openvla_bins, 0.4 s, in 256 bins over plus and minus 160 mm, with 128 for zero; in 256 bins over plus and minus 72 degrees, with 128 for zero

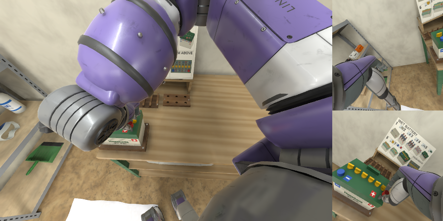R -119 40 375, 0 59 81, 5 -80 59, 5, tips 15 32 124, 16 59 125, 7 45 63, -10 43 56. L -481 176 216, 0 60 80, 46 71 -53, 96, tips 15 12 123, 21 -106 124, 4 -106 125, -13 -107 122. Base. Head -27 53. Camera 1372, 0 -60 -80

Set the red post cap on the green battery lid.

125 135 131 128 128 128 0 128 128 128 128 128 128 128 128 128 128 128 128 128 128 128 128 128 128 255 128 128 128 128 128 128 128 128 128 128 128 128 128 128 128 128 128
